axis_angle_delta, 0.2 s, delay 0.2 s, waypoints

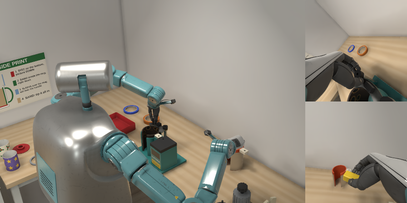R 537 -301 242, 29 58 -76, 95 -25 17, 19, tips 16 29 124, 20 62 125, 4 62 125. L 518 202 160, -1 -1 -100, -32 -95 1, 20, tips 14 -28 124, 24 -64 125, 6 -63 125. Base. Camera -464 -1164 1172, 51 72 -47, 80 -60 -5

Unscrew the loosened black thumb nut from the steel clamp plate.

right position: 0.0 0.0 0.0; rotation: -0.23 0.39 0.89 1.0; gripper: 0.4; thumb: 0.0 1.6 -0.5; index: 0.0 -0.9 -0.3; middle: 0.1 -0.6 -0.3
left position: 0.1 0.0 0.1; rotation: 0.02 0.00 1.00 33.5; gripper: 0.5; thumb: 0.3 -1.5 -0.5; index: -0.1 0.6 -0.2; middle: -0.1 0.7 -0.3
base: 0.0 0.0 0.0
